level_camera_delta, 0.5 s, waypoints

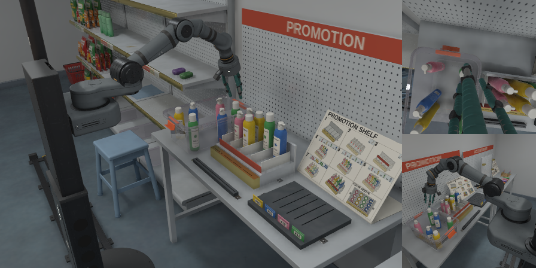R 144 711 1826, 23 94 26, 97 -20 -16, 56. Base. Camera 944, -2 45 89, 100 5 0

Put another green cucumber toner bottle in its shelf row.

R498519519505502500500 B500500500
